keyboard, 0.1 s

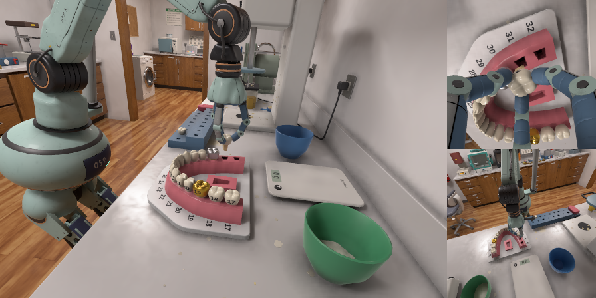R 21 216 528, 4 100 0, 57 -2 -82, 25, tips 0 -20 146, 18 10 146, -17 11 146. Base. Camera 326, 3 43 90, 100 -7 0

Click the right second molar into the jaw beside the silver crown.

> f3 s1 x15
